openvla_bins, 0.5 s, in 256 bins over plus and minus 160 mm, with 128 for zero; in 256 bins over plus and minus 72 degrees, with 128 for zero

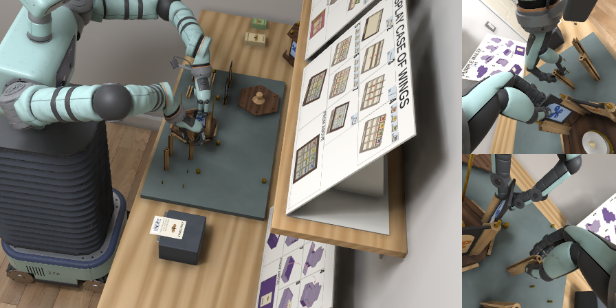R -120 -40 1706, -10 64 76, 98 19 -4, 13, tips 13 26 104, 20 51 105, 5 51 105. L -92 -133 1728, -6 67 74, -28 -73 63, 0, tips 13 -31 105, 20 -44 105, 5 -43 106. Base. Camera 2199, 9 -65 -76

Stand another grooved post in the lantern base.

128 130 130 128 128 128 4 128 130 127 128 125 128 128 125 128 127 142 145 128 128 128 1 127 128 128 128 128 128 128 128 128 128 128 128
